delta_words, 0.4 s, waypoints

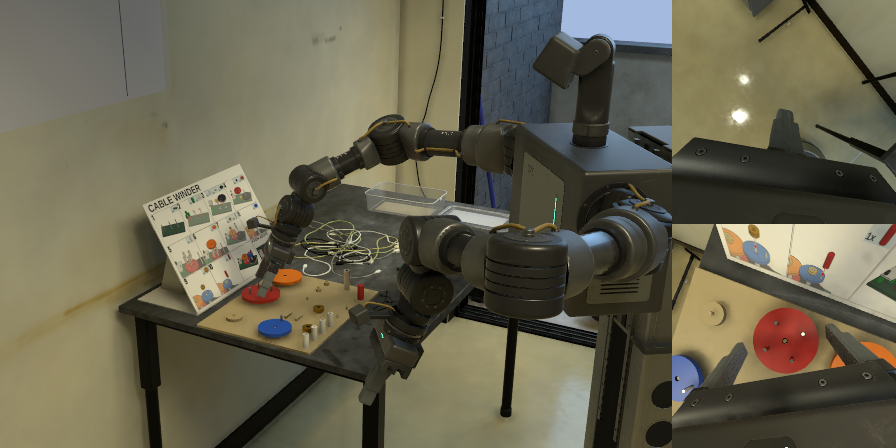R -188 873 1961, -43 90 -5, -12 0 99, 110. L 52 723 1177, -42 91 -5, -12 0 99, 0. Base. Camera 925, 0 34 94, 100 0 0

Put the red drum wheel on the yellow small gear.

R down 19 near 1 tipaway 0 L right 0 B500500500
